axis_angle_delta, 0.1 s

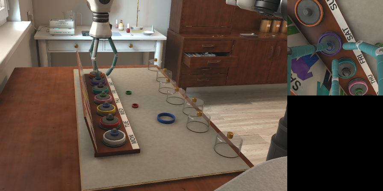R 586 -532 74, 0 0 -100, -20 98 0, 37, tips 0 -25 200, 21 13 199, -22 13 199. Base. Camera 1024 429 438, -52 -76 -40, -84 54 6

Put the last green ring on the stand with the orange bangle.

position: -3.5 4.8 0.8; rotation: 0.41 0.79 0.46 0.1; gripper: 3.7; thumb: 0.0 0.0 0.0; index: 0.0 0.0 0.0; middle: 0.1 0.0 0.0
